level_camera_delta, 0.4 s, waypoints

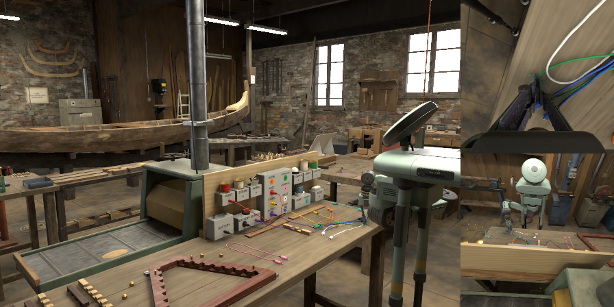R 728 681 1834, 0 100 0, -93 0 38, 3. Base. Camera 698, 0 16 99, 100 2 0

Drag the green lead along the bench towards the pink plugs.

R505483504500500500497 B500500500
